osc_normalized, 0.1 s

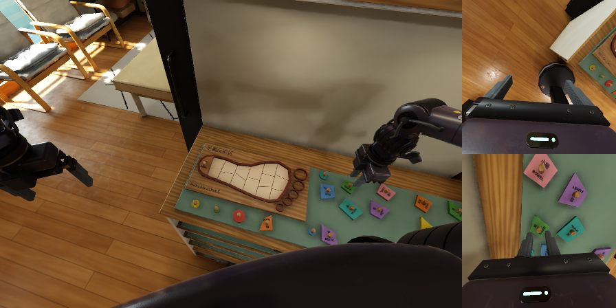R 325 -515 68, 0 0 -100, -94 35 0, 26. L 435 287 256, 0 0 -100, 0 -100 0, 110. Base. Camera 124 -22 678, 56 -17 -81, -29 -96 0

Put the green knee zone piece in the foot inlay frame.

[0.004, 0.001, -0.058, 0.000, 0.000, 0.000, 0.53, 0.000, 0.000, 0.000, 0.000, 0.000, 0.000, -1.00, 0.000, 0.000, 0.000]
